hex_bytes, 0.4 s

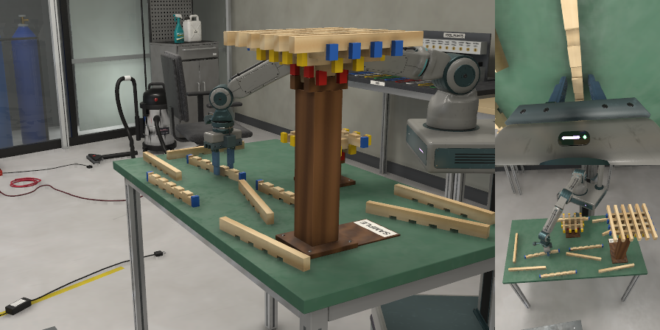R -79 495 1793, 0 100 -1, 79 1 61, 40. Base. Camera 1293, 0 26 97, 100 1 0

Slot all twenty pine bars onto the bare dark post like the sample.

8007FE7F8800800800FF5800800800
